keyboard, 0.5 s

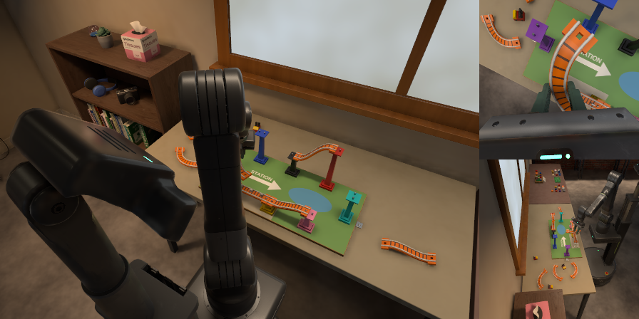R -28 702 751, -6 95 30, 100 6 0, 29. Base. Camera 1706, -2 70 72, 100 2 0

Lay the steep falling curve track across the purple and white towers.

> a63 f59 w38 i2 q15 j1 x29
